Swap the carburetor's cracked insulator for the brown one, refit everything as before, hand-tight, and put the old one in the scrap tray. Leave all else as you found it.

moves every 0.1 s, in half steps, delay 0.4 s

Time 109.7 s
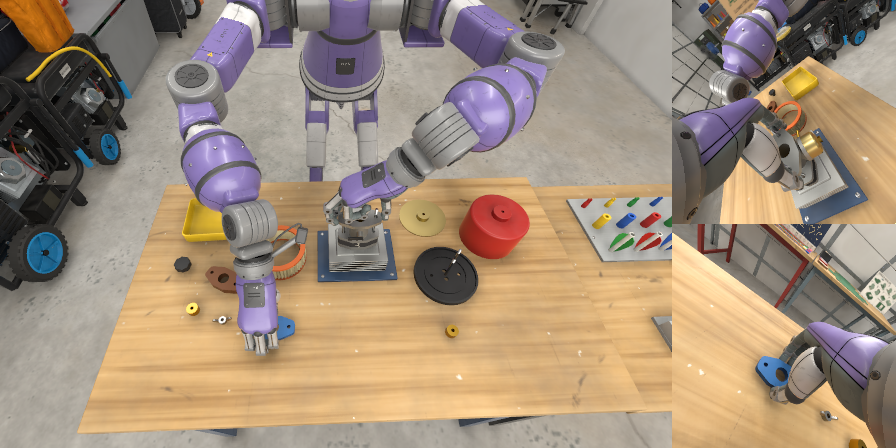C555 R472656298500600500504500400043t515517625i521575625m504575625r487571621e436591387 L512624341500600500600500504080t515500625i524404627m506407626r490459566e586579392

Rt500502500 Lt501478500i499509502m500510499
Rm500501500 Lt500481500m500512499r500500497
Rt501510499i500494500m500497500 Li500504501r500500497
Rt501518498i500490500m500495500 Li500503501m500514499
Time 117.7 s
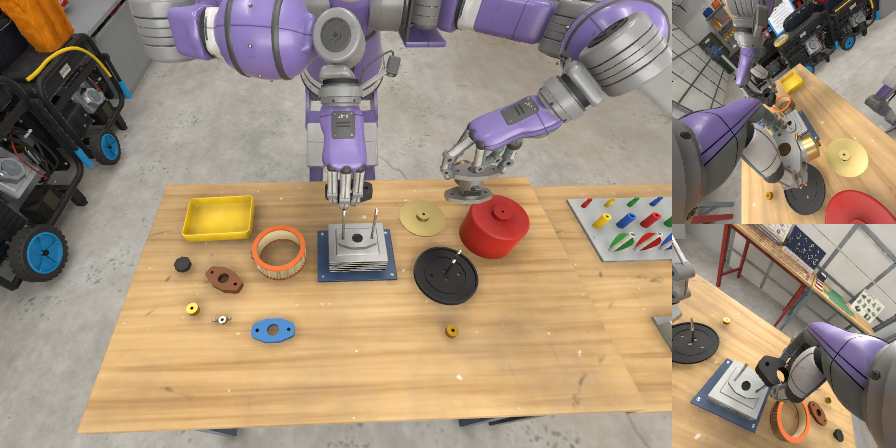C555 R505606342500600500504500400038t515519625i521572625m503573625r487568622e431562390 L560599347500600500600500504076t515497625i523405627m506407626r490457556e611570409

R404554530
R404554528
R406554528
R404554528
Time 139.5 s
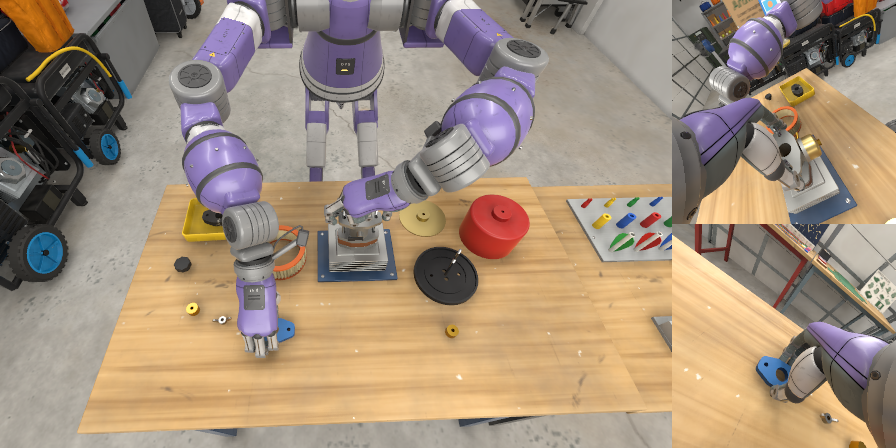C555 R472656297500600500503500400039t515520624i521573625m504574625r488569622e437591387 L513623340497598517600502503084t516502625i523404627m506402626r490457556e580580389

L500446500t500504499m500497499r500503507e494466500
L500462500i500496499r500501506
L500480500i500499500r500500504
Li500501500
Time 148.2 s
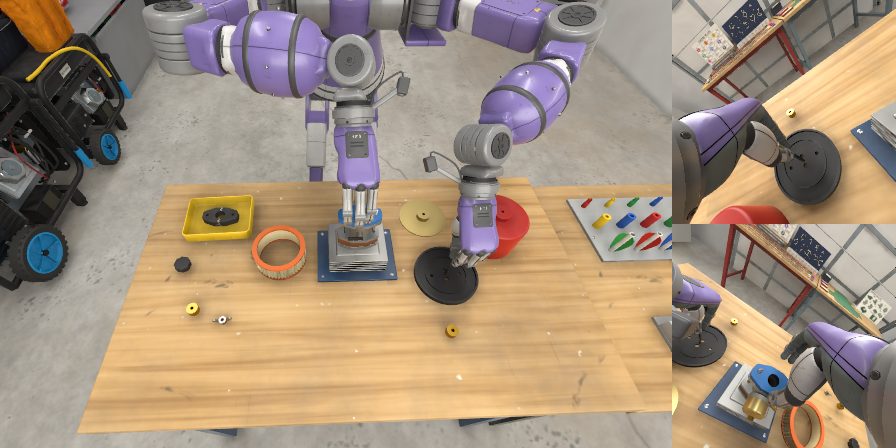C555 R513612340502600500505500400056t515511624i521582625m504582625r487583622e437565387 L560640327501600500493500600000t515462625i516446626m506456566r490459559e608573406

Ri500502500m500499500
Rt500495501i499508501m500490497r500494498
Rt500486501i497516501m501470480r501477489
Rt500480499i495519499m501465461r502459466
Rt501483498i496515497m501474459r502466451
Rt500490498m500491471r502483458
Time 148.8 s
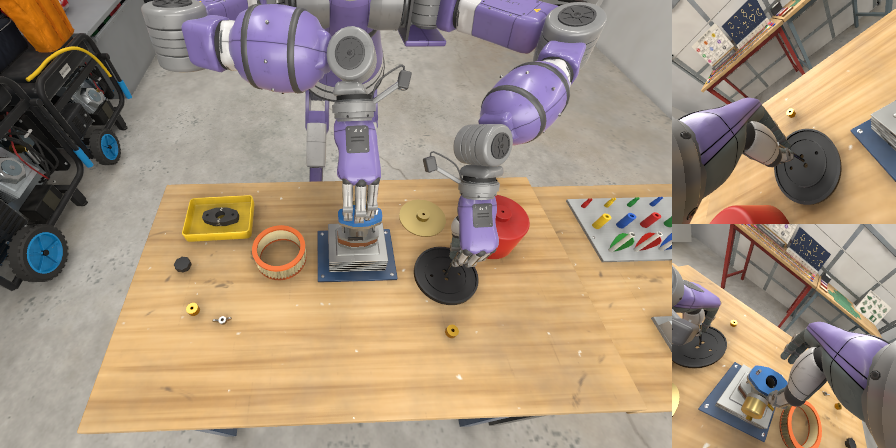C555 R513610340502600500505500400056t515511624i521582625m504582625r487583622e438564387 L560640327501600500493500600000t515462625i516446626m506456566r490459559e608573406

Rm501498487
Rm501500494
hold
R488506494t500505502i499494501 L500496500
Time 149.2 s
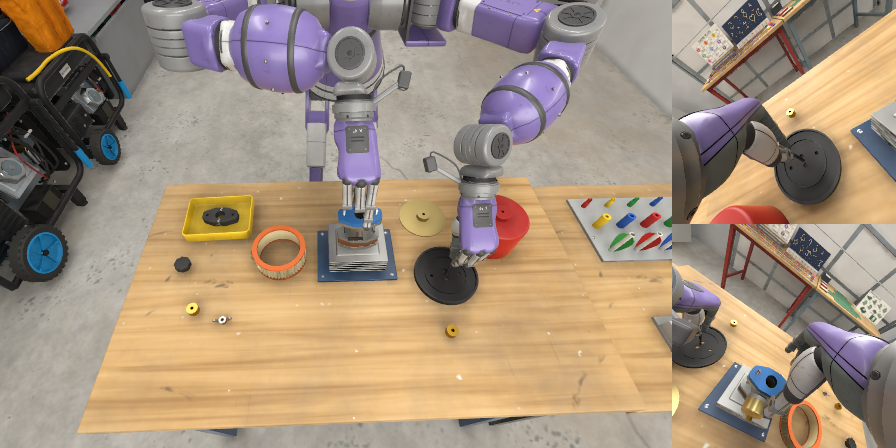C555 R513610340502600500505500400067t515492624i516603625m505545589r489542588e438564387 L560640327501600500493500600000t515462625i516446626m506456566r490459559e608573406

R466514486500500498500t500511502i499489501 L500488500
R438526478500502496500t500511501i500489500 L496474500t501493498i501506498
R414536470500502494500t500511500 L492460502t501494498m500500501
R402542466502500494500i500493499e420532532 L486442504r500500501
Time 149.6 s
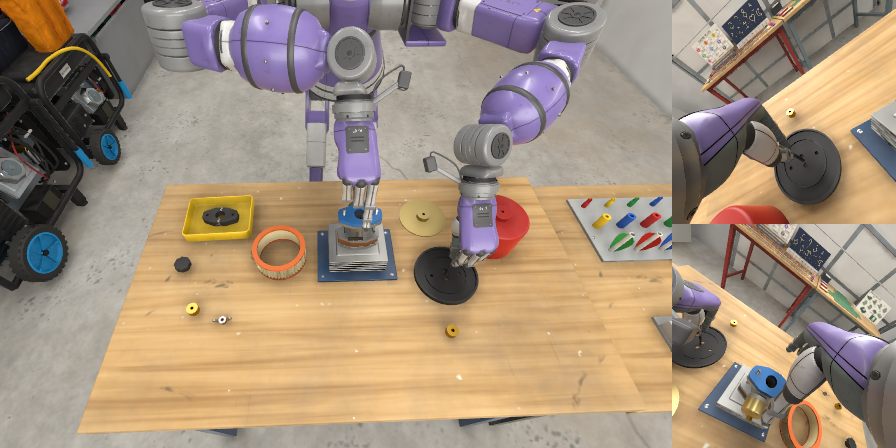C555 R513610340502600500505500400070t515488623i516603625m506544575r490540566e438564387 L560640327501600500493500600000t515462625i516446626m506456566r490459559e608573406

R400542464500500494500t500506499i500489500e428526534 L482424504
R398544464500500494500t500510500i500488500e428526540 L476408506m500500501
R398542462500500492500t500511500i500488500e436528540 L468398508500502500500i501507498
R398544464500500492500t500510500i500495500e448528536 L460398510t501493498
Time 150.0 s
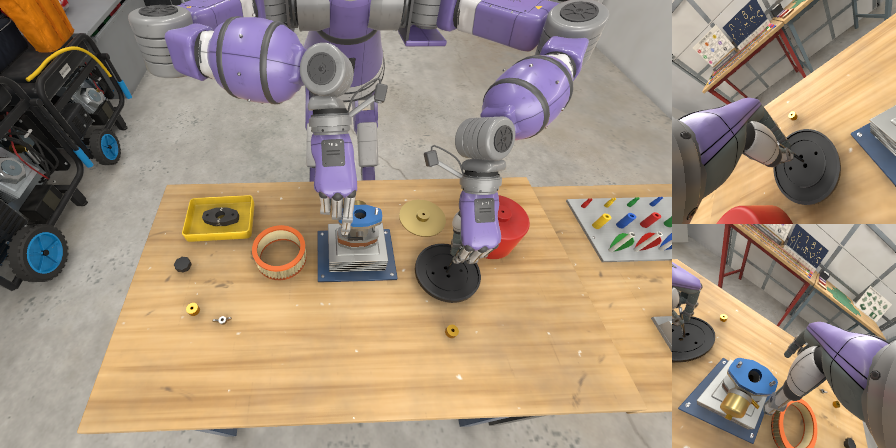C555 R502615336504600500505500400051t515501626i515590626m506544574r490540566e428569390 L560636328501600500493500600000t515462625i517445626m506456566r490459559e609571406

R396546462500502494500t500509500i500495500e452530536 L454396512i501508498m500500499r500500499
R398544464500502494500t500501500i500499500e460524534 L446402514502502500500
R396546464500502492500t500502499i500493499m500500499r500501498e468524528 L436412516
R398540462500500492500t500501500i500498500m499500500r500501500e474520526 L422422518500502500500
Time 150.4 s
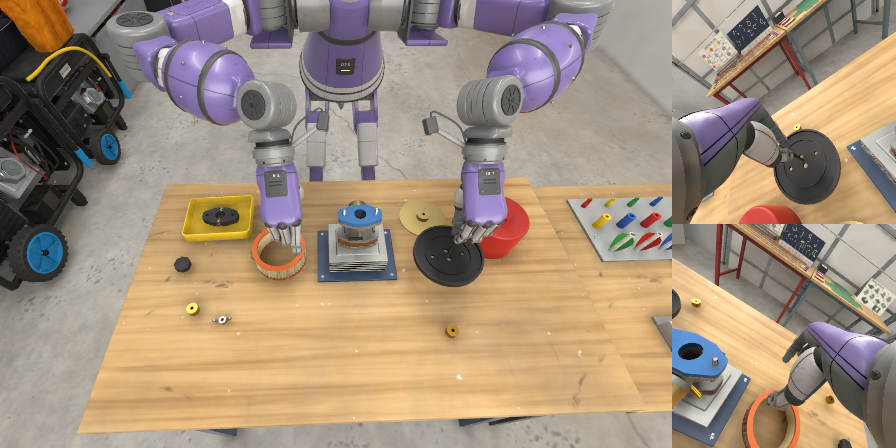C555 R482624328509600500505500400034t515511625i515577626m506544574r490540566e414574397 L555618329500600500493500600000t515462625i517445626m506456568r490459560e607564407

R398546464500500494500t500505500e484524516 L412446522
R402540464500500494500t500501500m500500501r500500501e490522512 L408464522500502500500
R402542464500502494500t500505499i500495499m500500499r500500499e496524508 L406486524
R416536468500502494500t500502500i499500500m501500500r500499500e504522498 L414506522
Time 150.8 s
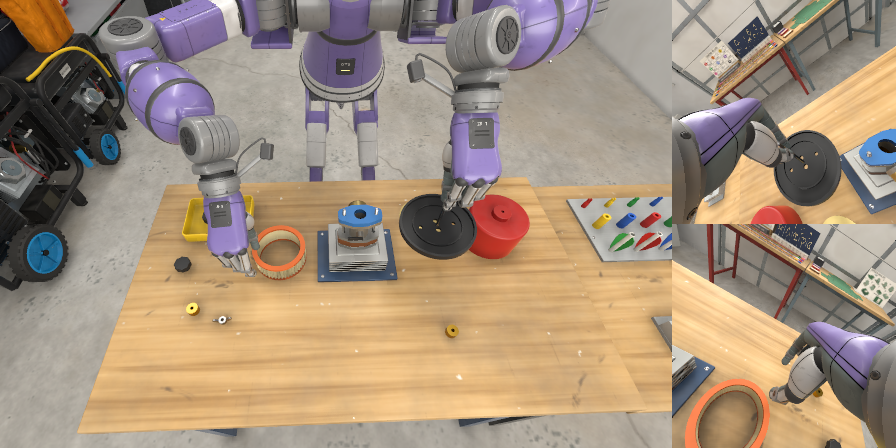C555 R461633320514599500504500400026t515517624i515572625m506544574r490540566e406579404 L544598331500600500495500600000t515462625i517446626m506456567r490459559e601554405

R436526476498500496500i500501500 L428516518
R460518486m500500501 L448524514500502500500
Ri500501500 L466528508
L482524504
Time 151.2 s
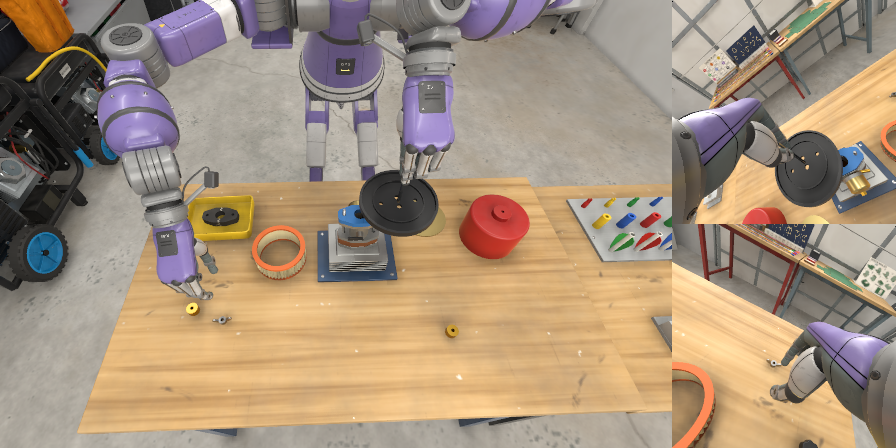C555 R440642313519598501504501400021t515520624i515570625m506543574r490541566e403584406 L525591336501600500496500600000t515462625i517446626m506456567r490459559e589548400

L492518502
L498510500
R500500500
hold
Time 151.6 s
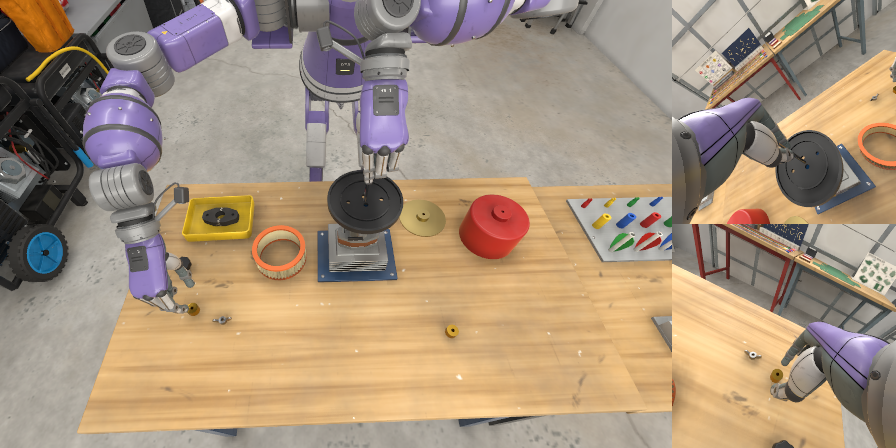C555 R430646310521598501504500400020t515522624i515571625m506543574r490540566e404587406 L514595339501600500497500600000t515462625i517446626m506456567r490459559e581548396

hold
hold
R502520488 L500500500500504500500
R502538478 L500502498500510500500
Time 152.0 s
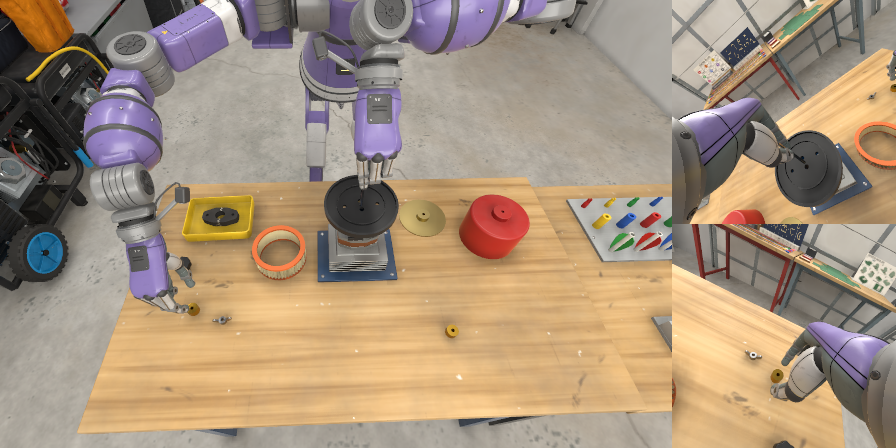C555 R431646310520598501504500400020t515522624i515571625m506543574r490540566e404587406 L512598339501600500497500600000t515462625i517446626m506456567r490459559e581549396

R502546482502500498500 L500502496500512500500e510500504
R500536492 L500500496500512502500
R500522500 L500502500
L500508502
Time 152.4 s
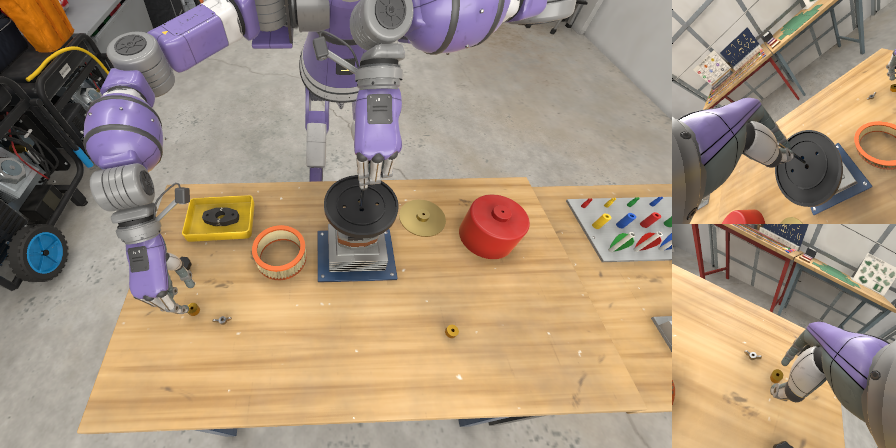C555 R431647309520598501504500400020t515522624i515571625m506543574r490540566e405588405 L512597339501600500498500600000t515462625i517446626m506456567r490459559e581549396

L500510500
L500510500
L500512500
L500514500
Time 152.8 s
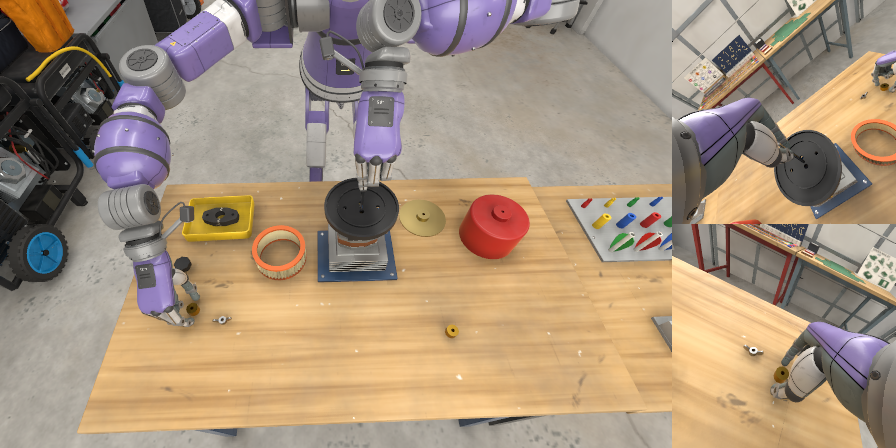C555 R431655307521598502504501400020t515522624i515571625m506543574r490540566e409592402 L512598339500600500505500600000t515462625i517446626m506456567r490459559e583550396

L498518500
R498502498 L498520500
hold
hold
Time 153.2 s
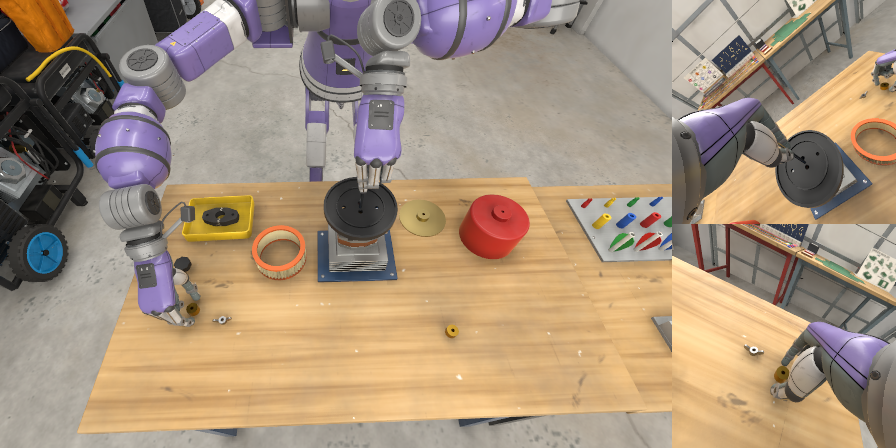C555 R431655307521598501504501400020t515522624i515571625m506543574r490540566e409592402 L513599339500600500505500600000t515462625i517446626m506456566r490459559e583551396

hold
L498502500
L498494500
L498486500
